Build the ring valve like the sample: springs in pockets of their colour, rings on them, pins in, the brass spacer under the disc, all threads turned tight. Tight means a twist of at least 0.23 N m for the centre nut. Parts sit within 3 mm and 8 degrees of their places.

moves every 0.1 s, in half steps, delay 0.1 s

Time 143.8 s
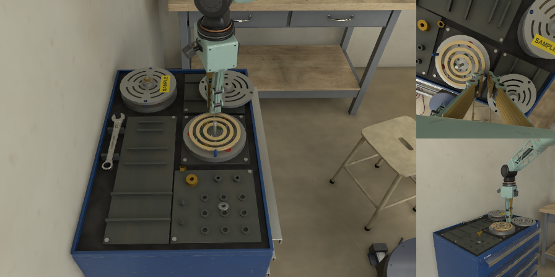C548 R501672438500600500472500596014e605542406

R490434454500498500525
R482456430
R478476410
R473492399
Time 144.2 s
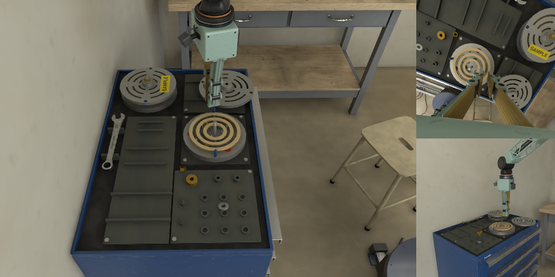C548 R499660429500600500471500596014e607537400

R472498397
R473500399
R475502398
R475502398
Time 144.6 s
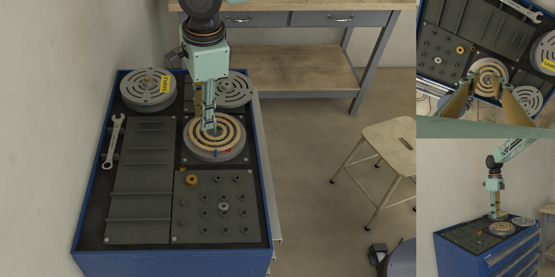C548 R493659408500600501471499596039e604537389

R475506398498498501500
R477522408
R481536421
R484550446
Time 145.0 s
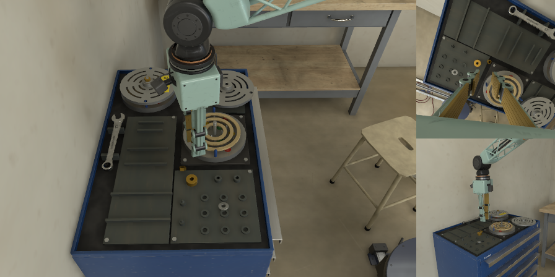C548 R488660387500600501470499595039e601541377

R491558469
R497560486
R498552494
R499530498
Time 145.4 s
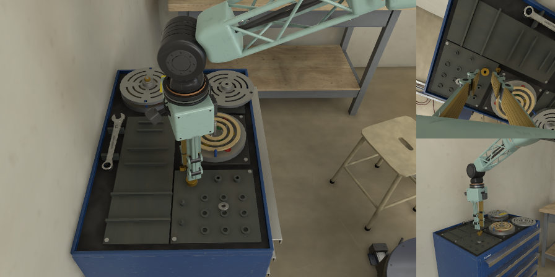C548 R486672379501600501470499595039e597547373

R502512499
hold
R501500502
hold
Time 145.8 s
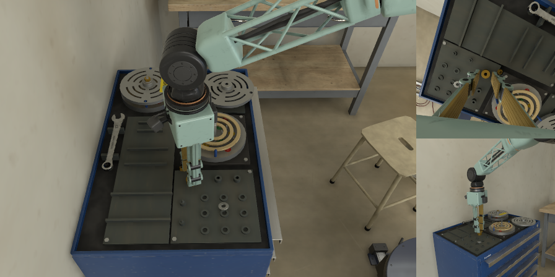C548 R486676378500600500470500595039e596548373

hold
hold
R500512500
R500524500
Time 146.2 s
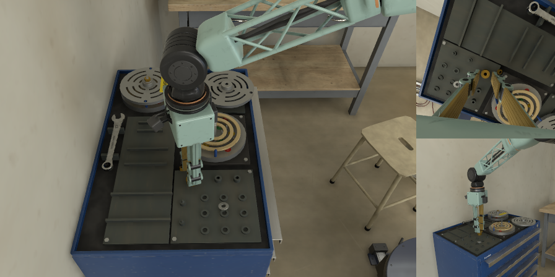C548 R486676378500600500470500595039e596548373

R500524500
R500514500
hold
R498502501
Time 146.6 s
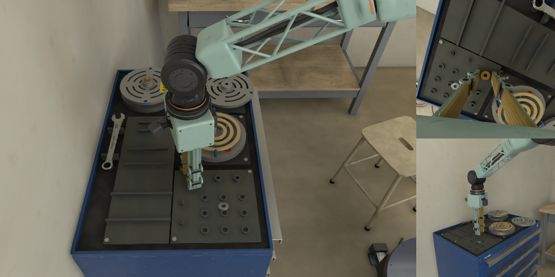C548 R486680378500600500470500595039e595549373

hold
hold
R500500500500500500484
hold
hold
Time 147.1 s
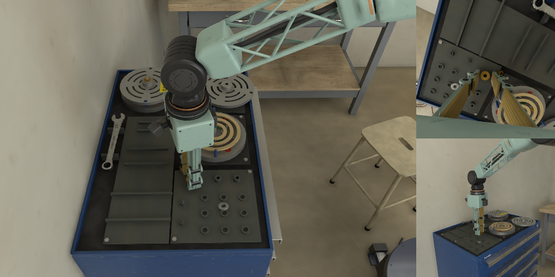C548 R486680379500600500470500595038e595549373

hold
R500496500
R500476500500500500493
R500452500500500500504
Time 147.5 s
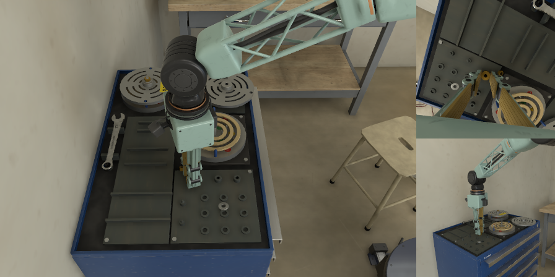C548 R486680379500600500470500595028e595549373

R502432504
R505426511
R512428530
R522436549
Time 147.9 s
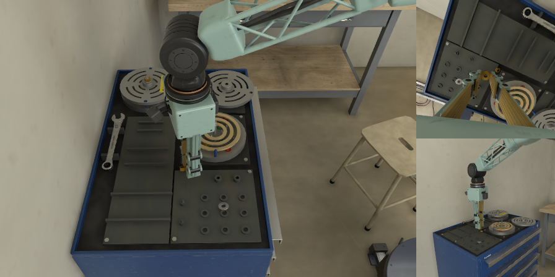C548 R486668379499600500470500595028e598544374

R529460570
R533480586
R536494593
R536498593
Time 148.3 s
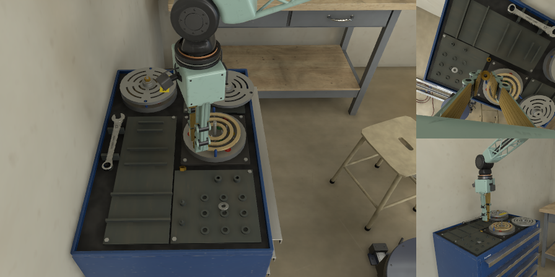C548 R492658393499600500470500595028e604536381

R536498591
R533502586
R527510565
R516518539
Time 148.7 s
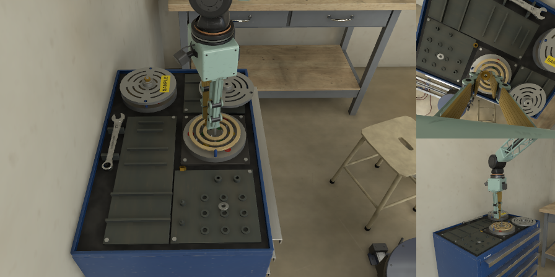C548 R499658412500600499470501595028e608532391

R504518516
hold
R499500498
R501500497
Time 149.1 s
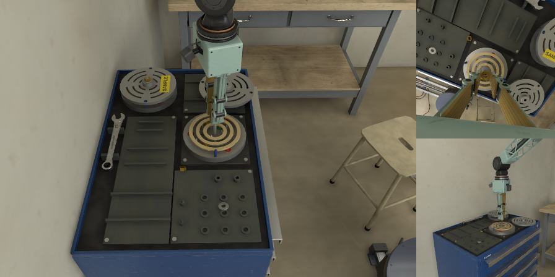C548 R501661417500600500470500595028e609533394

hold
hold
hold
R500504500
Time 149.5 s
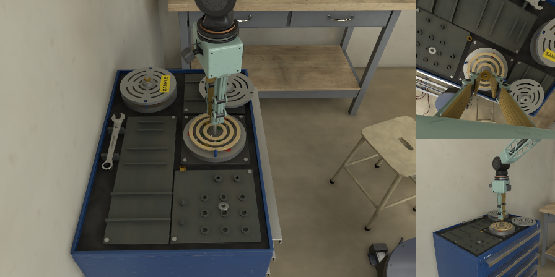C548 R501661417500600500470500595028e609533394

R500510500
R500512500
R500510500
hold
